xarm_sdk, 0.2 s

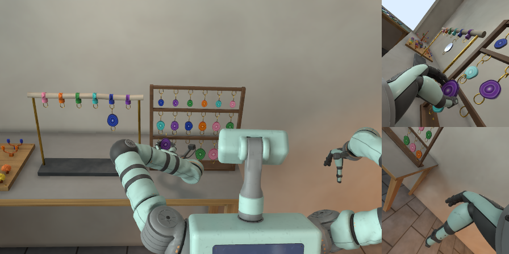R 386 -358 1024, 0 0 -100, 100 0 0, 81, tips 13 -10 103, 18 89 104, 3 90 105. L 672 214 958, 100 -1 0, -1 -100 0, 38, tips 12 -14 105, 18 -63 105, 4 -65 105. Base. Camera -585 249 1707, 88 -9 -47, -8 -100 6
right.set_servo_cartesian([386.2, -358.1, 1023.8, -179.9, -0.2, 90.0])
right.set_gripper_position(850)
right.move_thumb(12.6, -10.3, 103.3)
right.move_index(17.8, 89.0, 104.3)
right.move_middle(3.4, 89.6, 105.3)
left.set_servo_cartesian([672.0, 213.5, 958.4, 142.2, -89.7, 37.3])
left.set_gripper_position(400)
left.move_thumb(12.4, -13.6, 104.6)
left.move_index(18.0, -63.5, 105.2)
left.move_middle(3.8, -64.8, 105.2)
base.move(0.0, 0.0, 0.0)

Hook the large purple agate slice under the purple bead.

right.set_servo_cartesian([386.2, -358.4, 1023.8, -179.9, -0.2, 89.9])
left.set_servo_cartesian([672.3, 258.0, 987.6, 143.0, -89.9, 36.8])
left.set_gripper_position(247)
left.move_thumb(13.5, -27.4, 102.5)
left.move_index(17.7, -55.7, 104.1)
left.move_middle(3.9, -60.3, 104.3)
